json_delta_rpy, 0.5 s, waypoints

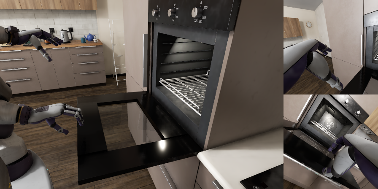R 269 26 994, 52 -15 -84, 81 -24 54, 61, tips 16 13 137, 26 89 138, 5 90 138, -15 91 134. L 315 325 1239, 67 -9 -74, -60 -64 -47, 106, tips 17 12 136, 28 -115 137, 6 -116 138, -18 -116 134. Camera 167 -565 1396, 54 71 -45, 80 -60 0

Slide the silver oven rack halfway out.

{"right": {"position": {"x": 79.9, "y": -10.4, "z": 50.0}, "rotation": {"roll": -0.2, "pitch": -0.5, "yaw": -0.1}, "thumb": {"thumb_x": 0.0, "thumb_y": -0.1, "thumb_z": 0.0}, "index": {"index_x": -0.1, "index_y": 0.2, "index_z": -0.8}, "middle": {"middle_x": 0.0, "middle_y": -0.2, "middle_z": 0.0}, "ring": {"ring_x": 0.2, "ring_y": -0.2, "ring_z": 0.0}}, "left": {"position": {"x": 0.4, "y": 0.5, "z": 0.9}, "rotation": {"roll": 0.0, "pitch": -0.2, "yaw": 0.1}}}
